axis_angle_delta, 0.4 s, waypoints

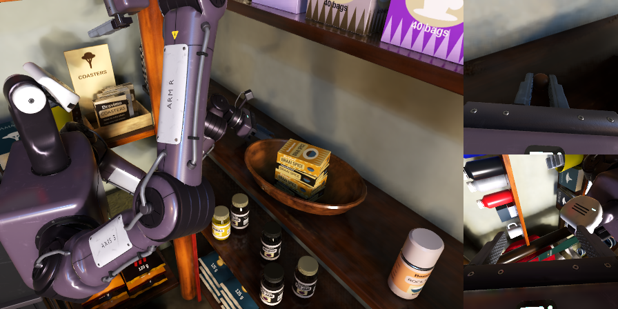R 201 -41 505, -56 72 -41, 13 -41 -90, 110. L 662 145 16, 80 -27 -54, -31 -95 0, 23. Camera 222 -690 616, 28 76 -58, 94 -34 0

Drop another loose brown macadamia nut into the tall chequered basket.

right position: 0.0 0.0 0.0
left position: -1.1 4.0 4.8; rotation: 0.42 -0.69 0.59 24.7; gripper: 0.0
